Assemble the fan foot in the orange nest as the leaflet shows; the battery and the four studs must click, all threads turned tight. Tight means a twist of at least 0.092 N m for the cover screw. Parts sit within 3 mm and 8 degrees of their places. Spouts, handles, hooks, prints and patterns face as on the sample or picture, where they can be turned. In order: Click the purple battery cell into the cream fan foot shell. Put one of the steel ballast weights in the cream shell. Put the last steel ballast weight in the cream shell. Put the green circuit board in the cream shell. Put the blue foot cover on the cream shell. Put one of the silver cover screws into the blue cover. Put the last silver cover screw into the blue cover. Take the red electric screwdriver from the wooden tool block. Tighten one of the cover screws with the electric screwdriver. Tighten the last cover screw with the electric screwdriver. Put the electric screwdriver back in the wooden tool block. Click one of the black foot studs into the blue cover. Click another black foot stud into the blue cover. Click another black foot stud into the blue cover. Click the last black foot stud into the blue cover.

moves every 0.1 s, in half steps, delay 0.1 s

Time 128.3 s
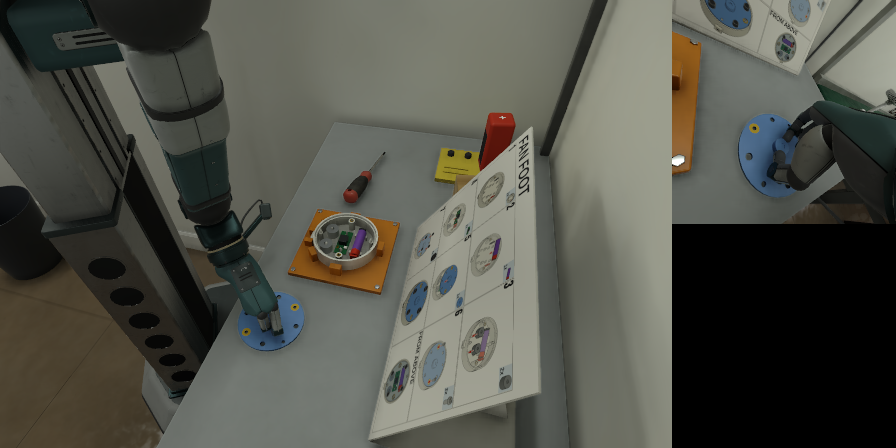C546 R462658347501600501551500414009t518530607i518563608m506545563e461524341

Rt500499500i500501500
Rt500496501i500503500
Ri500503500
Rt500497500
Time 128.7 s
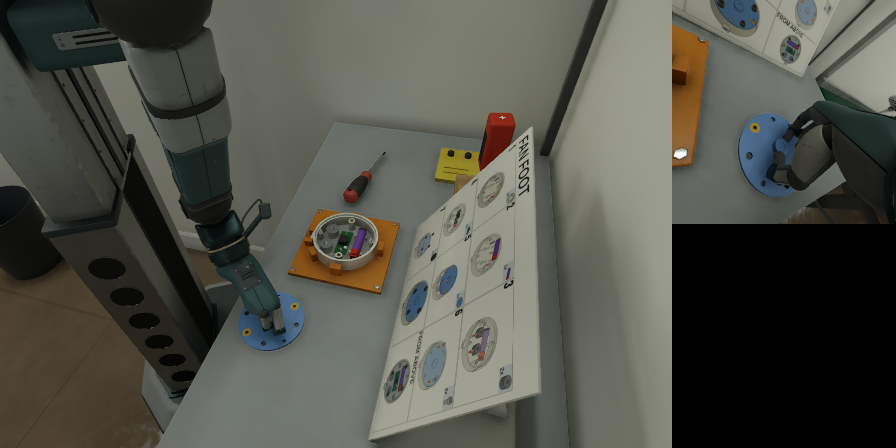C546 R462658347500600500552500415014t518526608i518566609m506545563e461523341

Rt500500499i500502499m500499504
Rt499501499m500498507
Rm500498508
Rm500500506
Rm500501504
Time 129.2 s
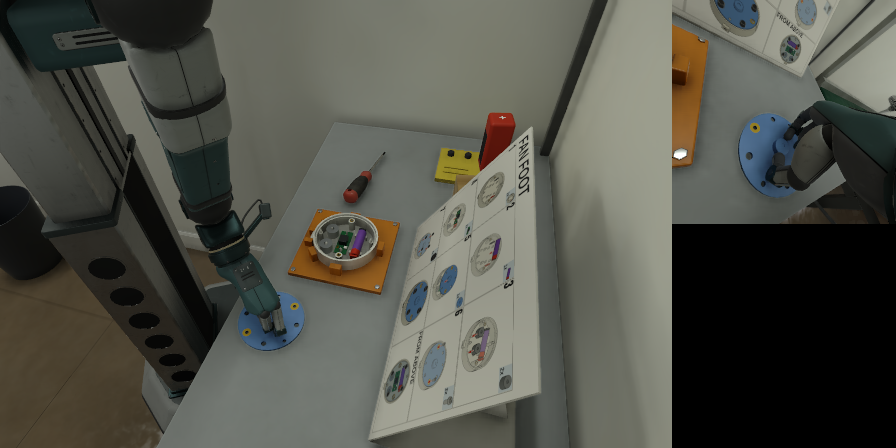C546 R462658347500600500552500415013t518526607i518567608m506543570e461523341

Rm500501503
hold
hold
R502500501500498500500
Rt500505500i500495500
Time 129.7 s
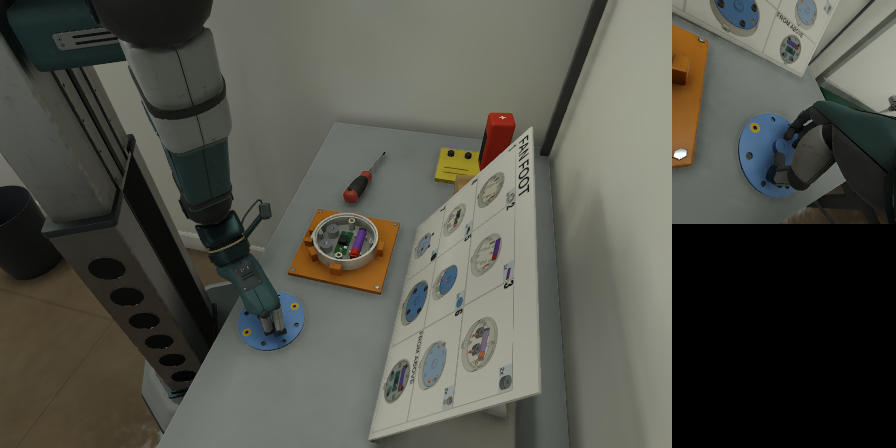C546 R462658347500600500553500415014t517527607i518568608m506544574e462523341

R502500501
Ri500495500
Rt500499499i500499499
Rt501502498i501496498m500500498
Rt501506497i502493497m500500497
Rt500508497i501493497m500500497
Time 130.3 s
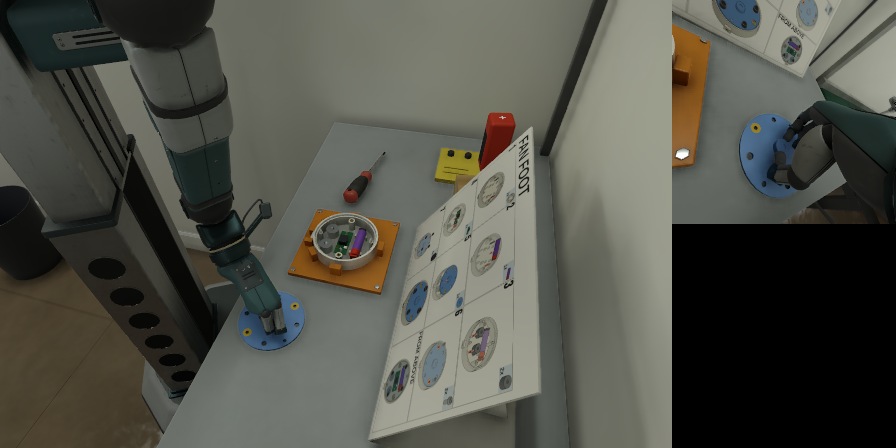C546 R462658348500600500553500415009t518529606i518563607m506544572e462523341

Rt500509497i501492497m500500497
Rt501507497i501493497m500500497
Rt501504498i501495498m500500497
Rt501503499i501496499m500500497
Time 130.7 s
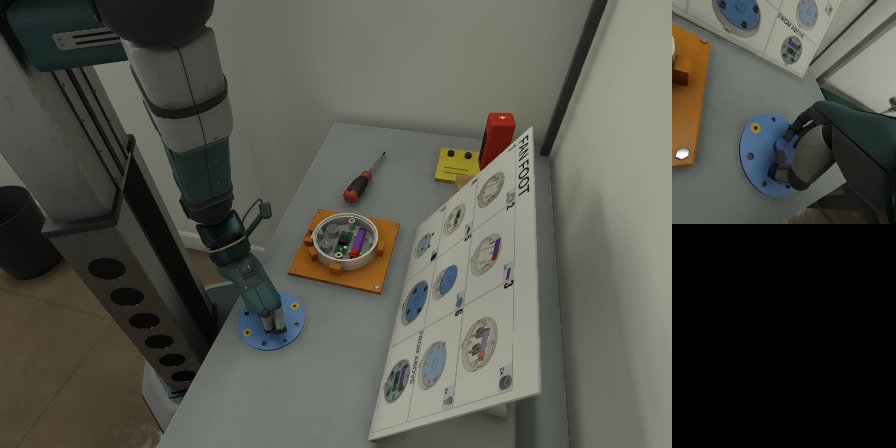C546 R462658348500600500553500415009t518530606i518564608m506544569e462523341

R500498500t500503499m500500497
R500484500m500500497
R502464501498498499500i500496498m500500497
R511436512497492500500
